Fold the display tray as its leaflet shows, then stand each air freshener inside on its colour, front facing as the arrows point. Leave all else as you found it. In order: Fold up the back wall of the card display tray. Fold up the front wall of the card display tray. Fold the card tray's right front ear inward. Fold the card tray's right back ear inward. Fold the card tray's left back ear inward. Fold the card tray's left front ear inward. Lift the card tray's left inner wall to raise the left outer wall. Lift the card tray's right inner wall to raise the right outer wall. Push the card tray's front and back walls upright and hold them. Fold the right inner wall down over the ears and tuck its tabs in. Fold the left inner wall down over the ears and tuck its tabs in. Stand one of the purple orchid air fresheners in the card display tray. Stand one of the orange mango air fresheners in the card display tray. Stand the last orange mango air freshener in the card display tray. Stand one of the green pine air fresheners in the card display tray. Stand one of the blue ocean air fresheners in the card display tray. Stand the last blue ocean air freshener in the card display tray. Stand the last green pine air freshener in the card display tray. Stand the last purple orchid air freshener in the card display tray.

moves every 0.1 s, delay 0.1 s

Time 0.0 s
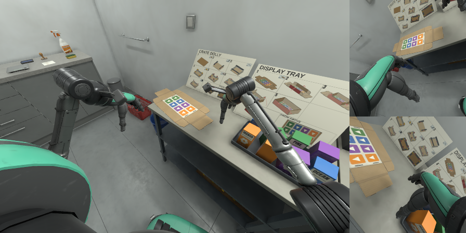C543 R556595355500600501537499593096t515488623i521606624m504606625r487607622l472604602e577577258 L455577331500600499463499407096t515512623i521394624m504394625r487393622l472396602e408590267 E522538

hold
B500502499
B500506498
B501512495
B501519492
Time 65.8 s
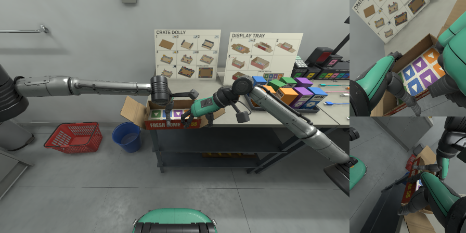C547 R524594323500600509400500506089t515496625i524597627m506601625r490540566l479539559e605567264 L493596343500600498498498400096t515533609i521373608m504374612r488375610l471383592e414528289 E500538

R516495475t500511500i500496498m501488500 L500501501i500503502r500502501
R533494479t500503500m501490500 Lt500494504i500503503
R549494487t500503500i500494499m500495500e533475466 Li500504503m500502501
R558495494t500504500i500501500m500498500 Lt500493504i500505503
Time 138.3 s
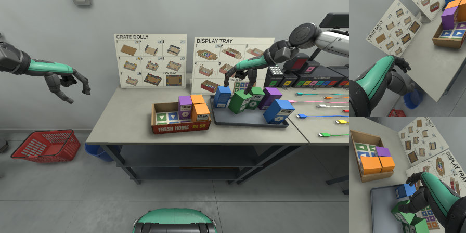C547 R570569356499600499435500576068t515505625i524588625m507588625r490540566l479539560e617522261 L414561330500600500457500410042t515481624i524425625m507425625r490460566l479461559e372529232 E500538

R534507516501523499500
R523505511501516499500
R513503506500509499500
R506501503500504499500
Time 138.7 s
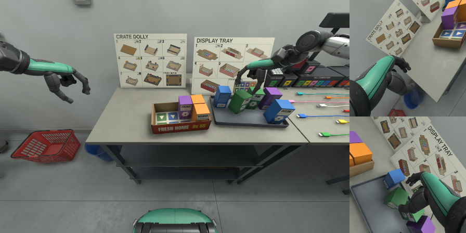C547 R581571361500600499456500590068t515505625i524588625m507588625r490540566l479539560e618522260 L414561330500600500457500410042t515481624i524425625m507425625r490460566l479461559e372529232 E500538

hold
hold
hold
R500509498
R501517496501501500500
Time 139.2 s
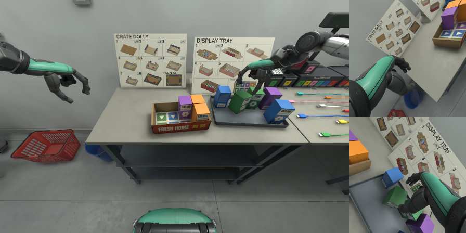C547 R581572361500600500457500590068t515505625i524588625m507588625r490540566l479539560e618523260 L414561330500600500457500410042t515481624i524425625m507425625r490460566l479461559e372529232 E500538

R501520496
R500517498
R500515499
R500513499
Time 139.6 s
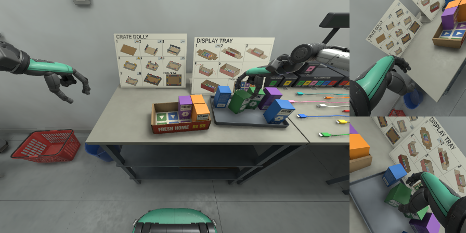C547 R582579360500600500458500591068t515505625i524588625m507588625r490540566l479539560e619525259 L414561330500600500457500410042t515481624i524425625m507425625r490460566l479461559e372529232 E500538

R500508500
hold
R500500500
Rt500502500i500498500m500497500
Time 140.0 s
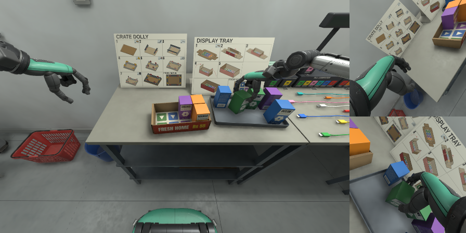C547 R582582360500600500458500591068t515505625i524588625m507588625r490540566l479539560e619526259 L414561330500600500457500410042t515481624i524425625m507425625r490460566l479461559e372529232 E500538

Rt500504500i500495500m500495500
Rm500495500
Rt500504500i500495500m500495500
Rt500504500i500495500m500495500
Rt500504500i500495500m500499500
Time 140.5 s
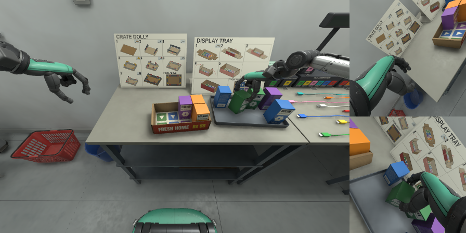C547 R582582360500600500458500591058t515509625i524582625m507582625r490540566l479539560e619526259 L414561330500600500457500410042t515481624i524425625m507425625r490460566l479461559e372529232 E500538

Rt500501500i499500500
Rt500506500i499499500m500498500r500501499l500500499
Rt500510499i499496499m500495499r500500497l500500497
Rt501512499i500495500m500494499l501500497
R500499500t501512499i500493500m500493499r500500497
R500493500r500500497l501501497
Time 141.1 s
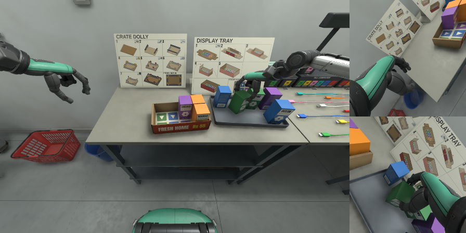C547 R582582360500600500458500591055t515511624i524581626m507581625r490540563l479539557e619526259 L414561330500600500457500410042t515481624i524425625m507425625r490460566l479461559e372529232 E500538

R500486500m499493499e500492498
R500475500t500512499r500500497l500500498
R499465500r500501497l500500498
R499460499
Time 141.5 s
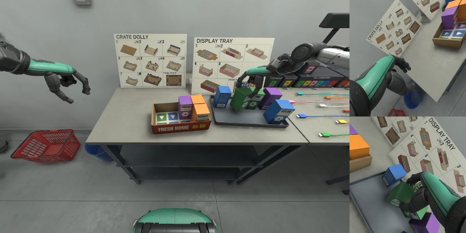C547 R582574360500600501458500591055t515511624i524581626m506581625r490540559l479540554e619523259 L414561330500600500457500410042t515481624i524425625m507425625r490460566l479461559e372529232 E500538

R500458500i500494499r500501498l500501498
R500458500
R500460500
R500474499r500501499l500501499
